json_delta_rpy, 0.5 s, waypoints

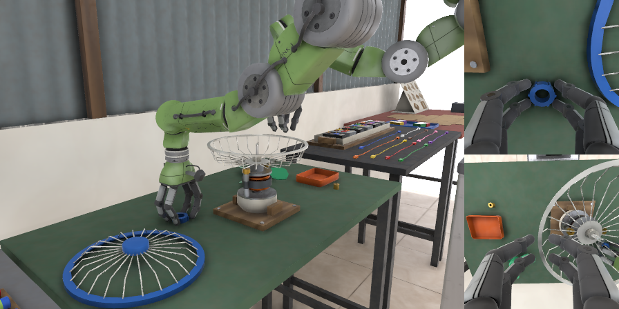R 407 -118 984, 0 0 -100, 0 100 0, 21, tips 18 -18 147, 18 19 147, -18 19 147, -18 -19 147. L 531 175 775, 0 0 -100, 0 100 0, 36, tips 19 28 147, 18 -25 146, -18 -25 146, -18 27 146. Base. Camera -148 732 1143, 65 -73 -23, -75 -66 -1

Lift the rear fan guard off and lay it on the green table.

{"right": {"position": {"x": 0.2, "y": 0.0, "z": 0.0}, "thumb": {"thumb_x": 0.0, "thumb_y": -0.2, "thumb_z": 0.0}, "index": {"index_x": 0.0, "index_y": -0.4, "index_z": 0.0}, "middle": {"middle_x": 0.0, "middle_y": 0.3, "middle_z": 0.1}, "ring": {"ring_x": 0.0, "ring_y": -0.3, "ring_z": 0.1}}, "left": {"position": {"x": -0.6, "y": -0.2, "z": 22.5}, "grip": 0.40, "thumb": {"thumb_x": -0.8, "thumb_y": 1.5, "thumb_z": 0.0}, "index": {"index_x": 0.0, "index_y": -9.4, "index_z": 0.0}, "middle": {"middle_x": 0.0, "middle_y": -8.2, "middle_z": -0.1}, "ring": {"ring_x": 0.0, "ring_y": 3.4, "ring_z": 0.6}}, "base": {"forward": -0.1, "left": 0.0, "turn_left": 0.0}}
